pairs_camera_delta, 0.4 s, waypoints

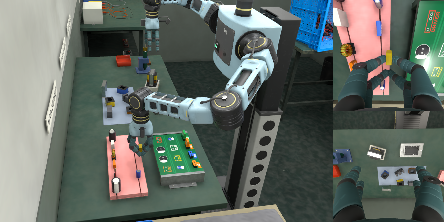R -74 -330 1582, -4 85 52, 19 52 -83, 112, tips 19 -66 131, 19 66 131, -19 66 131, -19 -66 131. L -96 146 1205, -4 85 52, 98 -6 18, 6, tips 18 12 130, 19 -10 131, -19 -6 130, -19 4 130. Base. Camera 826, 4 -85 -52

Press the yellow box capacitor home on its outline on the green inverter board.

R: position x=+1 y=+0 z=-1 | L: position x=+99 y=+7 z=-19 rotation rx=+0.3 ry=+0.3 rz=-0.5 grip=-6 thumb thumb_x=+0 thumb_y=-18 thumb_z=-8 index index_x=+0 index_y=+28 index_z=-17 middle middle_x=+0 middle_y=+26 middle_z=-17 ring ring_x=+0 ring_y=-26 ring_z=-18 | base forward=+0 left=+0 turn_left=+0.0
